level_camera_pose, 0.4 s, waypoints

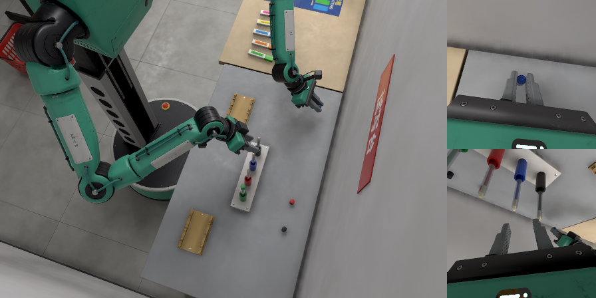R 43 1098 483, 61 80 2, -32 22 92, 40. L 301 1221 685, 66 71 -26, -36 -1 -93, 16. Base. Camera 2142, -4 92 39, 100 4 0
R511774371561580502468522592040 L575805421566571474464499407016 B500500500

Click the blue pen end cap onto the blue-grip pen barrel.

R515768349557582493435550557040 L556795412564571470457499409000
